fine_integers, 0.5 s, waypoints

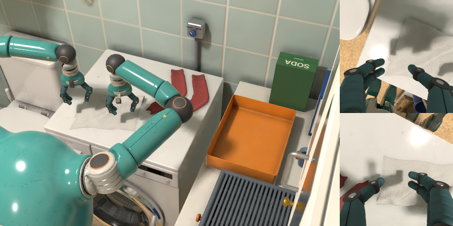R 478 -86 932, 0 -1 -100, -43 90 -1, 51, tips 0 -35 145, 12 34 146, -12 33 146. L 461 110 937, 0 0 -100, 44 -90 1, 50, tips 0 34 145, 12 -33 146, -12 -33 147. Base. Camera -564 -744 2181, 63 28 -72, 37 -93 -3
47777,-8581,93183,-6950,30606,-114,5107,0,-3466,14541,1152,3373,14629,-1152,3328,14647,46101,11003,93695,30551,7130,53,5001,0,3399,14532,1152,-3310,14649,-1151,-3313,14661,0,0,0

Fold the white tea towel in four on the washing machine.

45545,-8747,92378,-14583,27842,-71,5083,0,-3462,14545,1151,3384,14624,-1152,3388,14609,43453,11019,92830,26834,16292,88,5085,0,3410,14529,1152,-3337,14652,-1151,-3332,14658,-9,15,0
